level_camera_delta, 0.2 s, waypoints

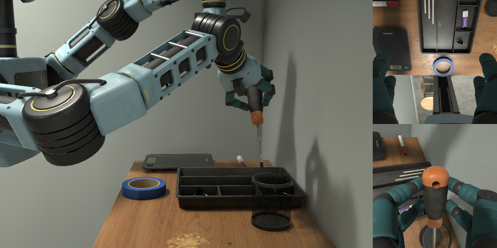R 147 91 872, 43 58 69, 90 -28 -34, 18, tips 19 -16 130, 19 18 130, -19 20 131, -19 -20 131. L 70 20 1035, 0 100 0, 0 0 -100, 112, tips 19 66 131, 19 -66 131, -19 -66 131, -19 66 131. Camera 1250, 0 17 99, 100 1 0

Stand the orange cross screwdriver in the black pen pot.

R523494503510503496485t499521490i501466481m501462477r501538477 L500500500500500500500
